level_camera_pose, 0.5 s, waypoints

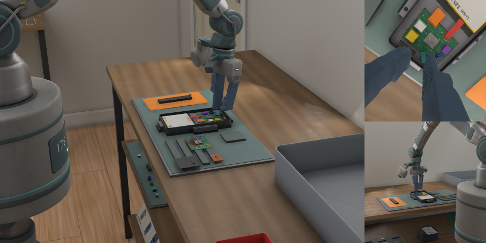R 82 650 1660, -10 99 -3, -64 -4 77, 23. Base. Camera 706, -1 39 92, 100 4 0
R521663665490599497436496577023 B500500500

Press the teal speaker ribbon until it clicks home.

R521664664500600500413500550023
